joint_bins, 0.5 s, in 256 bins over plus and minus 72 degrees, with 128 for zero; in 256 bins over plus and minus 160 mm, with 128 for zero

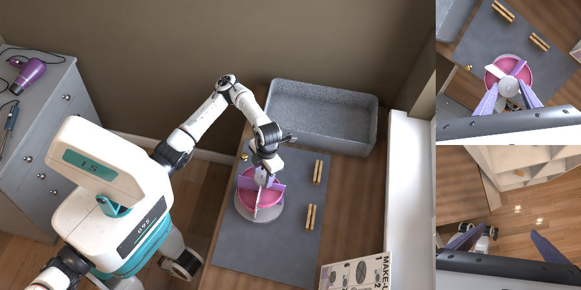R joints -24 131 36 99 -53 89 -151, 419 -336 237, 0 0 -100, 0 -100 0, 128. L joints -10 100 37 118 -68 108 101, 319 396 203, 0 0 -100, 91 -41 0, 57. Torso joints 278. Base. Camera 612 -233 1418, -34 44 -83, 81 58 -2

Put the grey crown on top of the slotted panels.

128 128 128 128 128 128 128 255 127 125 126 131 125 127 128 93 128 128 128 128
